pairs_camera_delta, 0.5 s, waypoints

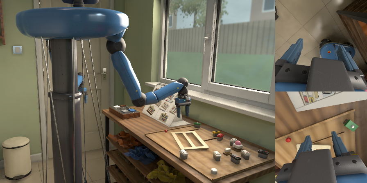R 311 162 1555, 5 98 21, 94 -11 31, 55. L -508 88 2025, -2 98 18, 94 8 -34, 94. Base. Camera 548, 2 -98 -18

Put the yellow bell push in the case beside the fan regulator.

R: position x=+108 y=-2 z=+23 rotation rx=-1.0 ry=+28.3 rz=+9.4 | L: position x=+0 y=+0 z=+0 | base forward=-1 left=-2 turn_left=+0.0
